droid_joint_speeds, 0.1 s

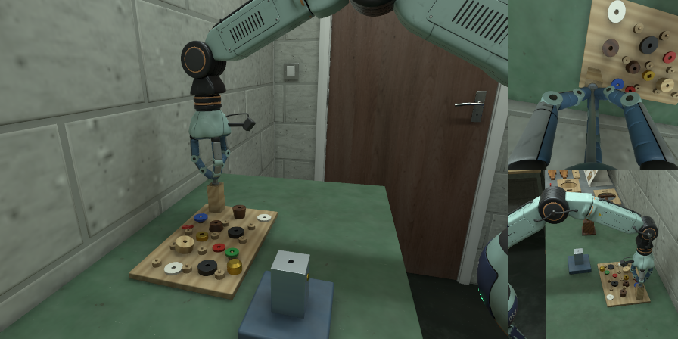R joints -13 45 63 -2 65 -76, 609 139 966, -1 -1 -100, 0 100 -1, 2, tips 0 -12 145, 8 5 144, -5 2 145. Torso joints 285. Base. Camera 133 633 1190, 56 -77 -30, -82 -58 -2

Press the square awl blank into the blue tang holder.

[0.00, 0.01, -0.01, 0.00, 0.00, 0.00, 1.00, 0.000, -0.018, 0.006, 0.035, 0.014, 0.025, -0.017, 0.011, 0.012, 0.000, 0.000, 0.000, 0.00]
